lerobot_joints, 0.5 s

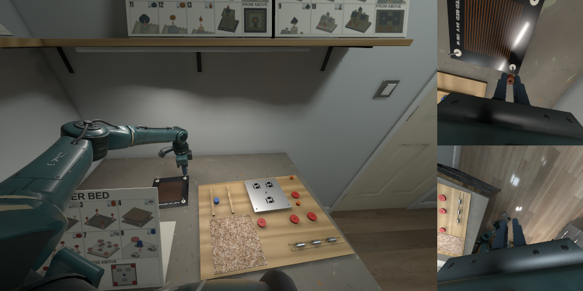R joints 106 103 -89 120 -85 106 -132, 285 -467 283, 0 -1 -100, -50 -86 1, 12. L joints 85 44 -112 64 99 -66 -42, 550 362 66, -1 0 -100, 87 50 -1, 14. Torso joints 446. Base. Camera 112 30 591, 77 27 -58, 33 -94 0
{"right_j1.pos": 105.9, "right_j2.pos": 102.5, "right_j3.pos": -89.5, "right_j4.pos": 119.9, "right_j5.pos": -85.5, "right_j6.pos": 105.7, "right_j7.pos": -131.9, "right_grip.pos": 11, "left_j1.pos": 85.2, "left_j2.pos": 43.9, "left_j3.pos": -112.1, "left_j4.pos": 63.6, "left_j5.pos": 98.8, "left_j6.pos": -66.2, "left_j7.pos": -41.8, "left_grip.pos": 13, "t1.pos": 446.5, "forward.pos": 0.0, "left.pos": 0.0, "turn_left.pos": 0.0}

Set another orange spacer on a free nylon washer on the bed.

{"right_j1.pos": 105.9, "right_j2.pos": 102.5, "right_j3.pos": -89.5, "right_j4.pos": 119.9, "right_j5.pos": -85.5, "right_j6.pos": 105.7, "right_j7.pos": -131.9, "right_grip.pos": 11, "left_j1.pos": 84.5, "left_j2.pos": 44.2, "left_j3.pos": -111.7, "left_j4.pos": 62.1, "left_j5.pos": 98.9, "left_j6.pos": -66.0, "left_j7.pos": -43.0, "left_grip.pos": 8, "t1.pos": 446.6, "forward.pos": 0.0, "left.pos": 0.0, "turn_left.pos": 0.0}
